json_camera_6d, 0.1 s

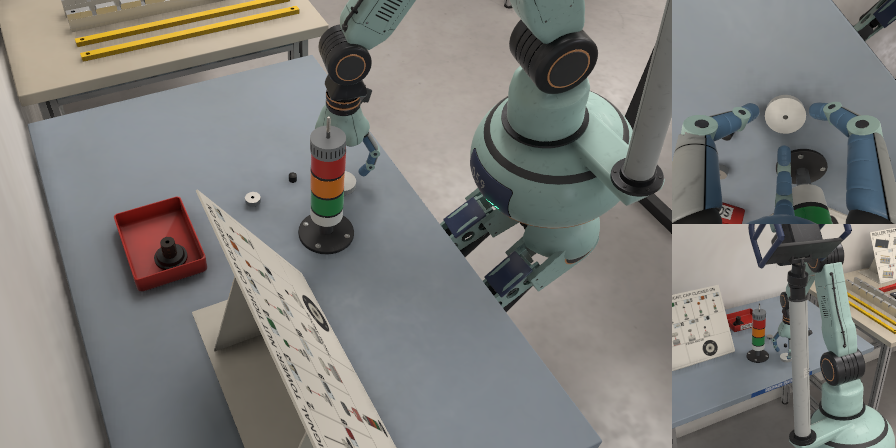R 9 -102 1298, -2 67 74, 54 63 -56, 65, tips 0 -40 146, 35 20 147, -35 20 147. Base. Camera 1712, 2 -67 -74
{"arm": {"position": [0.009, -0.102, 1.298], "rotation": [0.843, -0.386, 0.375, 0.538, 0.629, -0.561], "gripper": 0.065, "thumb": [0.000, -0.040, 0.146], "index": [0.035, 0.020, 0.147], "middle": [-0.035, 0.020, 0.147]}, "base": [0.000, 0.000, 0.000]}

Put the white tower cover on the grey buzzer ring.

{"arm": {"position": [0.010, -0.099, 1.301], "rotation": [0.843, -0.386, 0.375, 0.538, 0.629, -0.561], "gripper": 0.065, "thumb": [0.000, -0.040, 0.146], "index": [0.036, 0.021, 0.147], "middle": [-0.036, 0.020, 0.147]}, "base": [0.000, 0.000, 0.000]}
